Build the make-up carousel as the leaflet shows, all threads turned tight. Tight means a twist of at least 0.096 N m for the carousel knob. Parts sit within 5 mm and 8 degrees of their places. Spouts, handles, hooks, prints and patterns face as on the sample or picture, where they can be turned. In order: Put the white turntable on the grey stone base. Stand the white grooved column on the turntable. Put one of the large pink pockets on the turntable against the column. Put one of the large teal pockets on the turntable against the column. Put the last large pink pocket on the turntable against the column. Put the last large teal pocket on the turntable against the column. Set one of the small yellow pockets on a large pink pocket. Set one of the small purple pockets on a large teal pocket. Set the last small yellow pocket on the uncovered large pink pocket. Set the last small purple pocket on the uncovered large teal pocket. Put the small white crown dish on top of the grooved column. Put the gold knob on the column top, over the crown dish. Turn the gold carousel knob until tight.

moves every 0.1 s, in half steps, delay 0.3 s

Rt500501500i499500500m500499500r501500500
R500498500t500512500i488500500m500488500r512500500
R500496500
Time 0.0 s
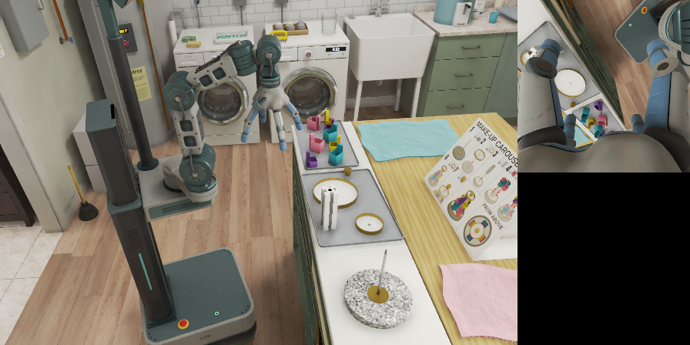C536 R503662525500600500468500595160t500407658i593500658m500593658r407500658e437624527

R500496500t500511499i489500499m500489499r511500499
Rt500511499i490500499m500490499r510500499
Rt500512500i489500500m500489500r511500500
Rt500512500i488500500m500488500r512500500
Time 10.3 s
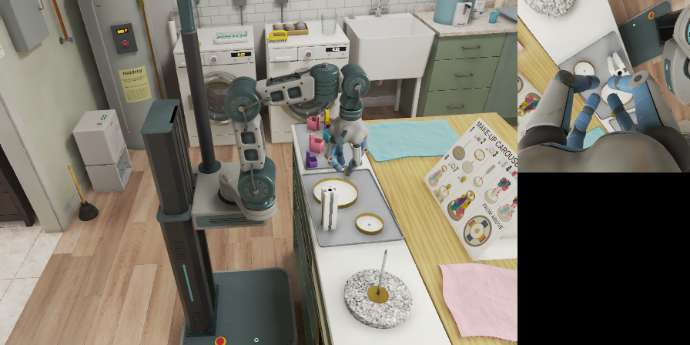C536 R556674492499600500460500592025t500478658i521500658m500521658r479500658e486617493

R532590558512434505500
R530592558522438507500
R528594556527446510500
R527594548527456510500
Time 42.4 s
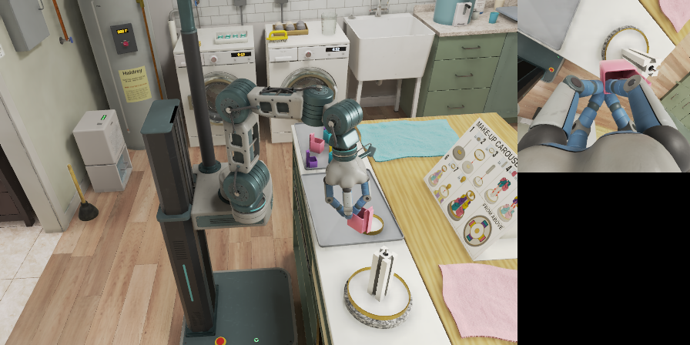C536 R551678444510599487486488402004t500488657i513500657m500512657r491500657e483617489

R509502491t499508496i488500494m498485492r509500495
Rm498485492
R500500500i489500494m498485492r512500493
Rm498485492
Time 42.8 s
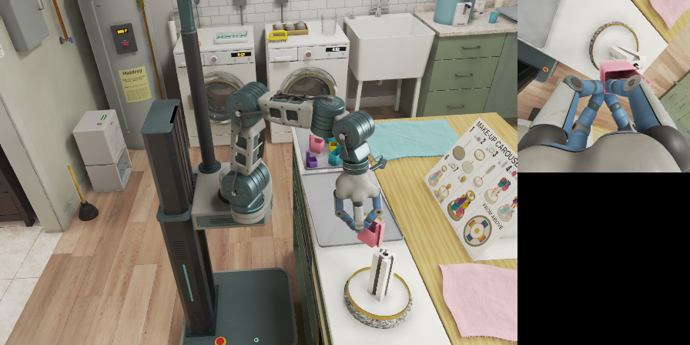C536 R555681436510599487486488402004t500488657i513500657m500512657r491500657e489618485

R500502500500502500500m498485492
R502502500i488500494m498485492
R502504498502504502500m498485492
R502506498m498485492
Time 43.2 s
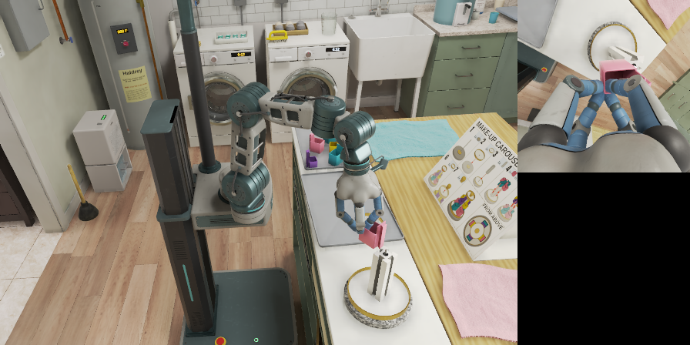C536 R556681435510598486486488402005t500488657i513500658m500512657r491500657e490618485

R502508498m498485492
R500508500m498485492
R500510500m498485492
R500512502m498485491
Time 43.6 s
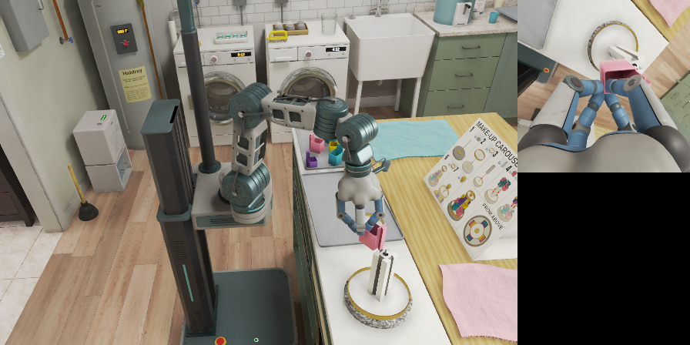C536 R556682435509599487484488402005t500488657i513500658m500512657r491500657e491618484

R500516502m498485491
R500522500m498485491
R502530502500504500500m498485492
R509540509500518500500m498485492
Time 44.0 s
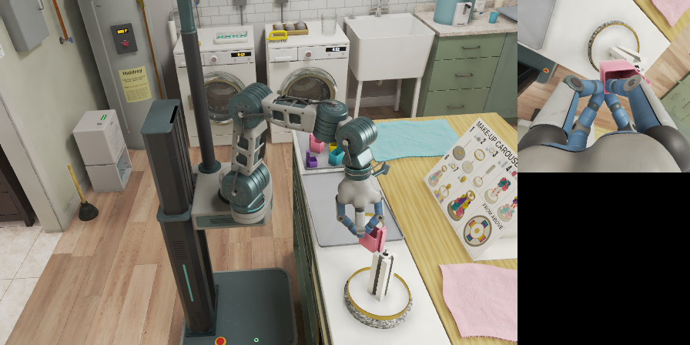C536 R556684435509599487484488402005t500488657i513500658m500512657r491500657e491618484

R515552517500534500500m498485492
R521556519500542500500t500509495i487500493m498484490r513500492
R525556520500544500500t500510494i485500492m498482489r515500491
R525554518500546500500t499511494i483500491m498480488r516500490e537508492
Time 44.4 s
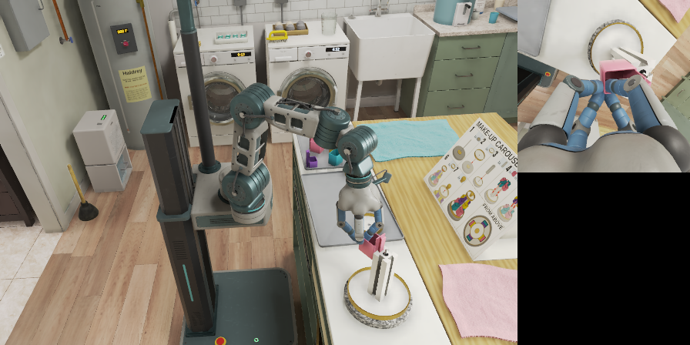C536 R557692436508599486475488404005t500488657i513500658m500512657r491500657e492618484

R527552516498546500500t499512494i482500490m498480488r517500490
R529548512498546500500m498480488
R531546510500548500500m498480488
R532546508500550498500m498480487r517500489
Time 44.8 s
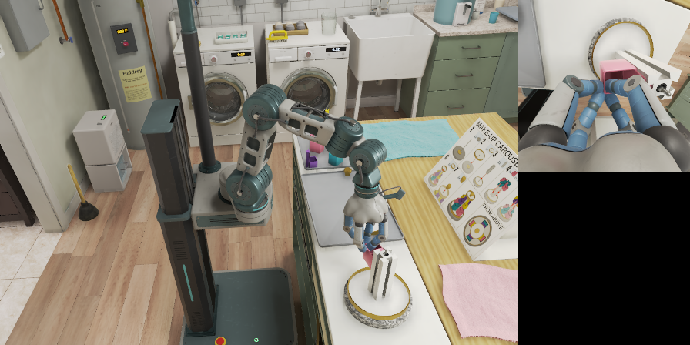C536 R562704440502599484444488418004t500488657i513500657m500512657r491500657e499619484

R532542504500550498500m498480487
R534538502500550500500m498480487
R534534498500550500500m498480488
R528526496498544500500m498480488
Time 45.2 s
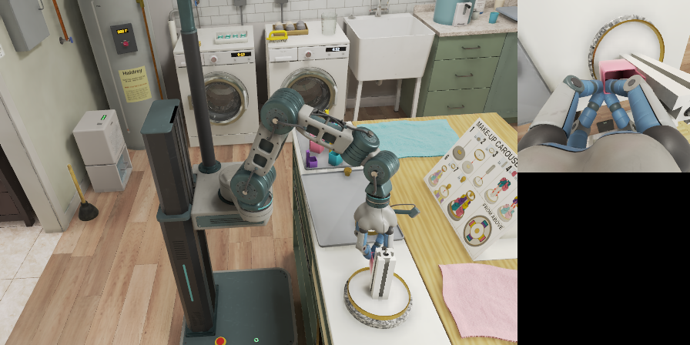C536 R569714442497599484419488443004t500488657i513500657m500512657r491500657e510622482

R522516495498538500500m498480488
R516508497500526500500m498480488
R510504497500516498500t500509495i487500493m499485491r513500492
Rt500503499i495500498m499495498r505500498
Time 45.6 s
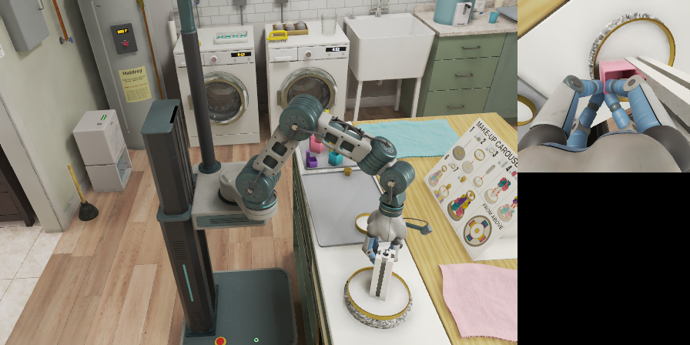C536 R575721442491599486404488474004t500488657i513500657m500512657r491500657e522626481

Rt500499500i501500500m500501500r499500500
Rt500497500i503500500m500503500r497500500
Rt500495499i505500499m500505499r495500499
Rt500492500i507500500m500506500r491500500
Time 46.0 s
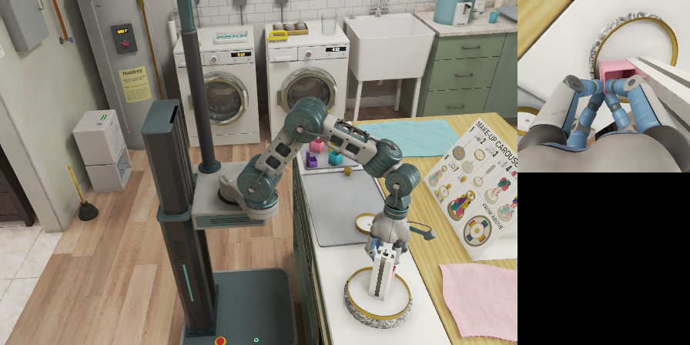C536 R577721441490599487402489485006t500488657i514500658m500513658r490500657e526628480

Rt500494500m500505500
R502500500t500497501i503500500
hold
Ri499500499m500501500
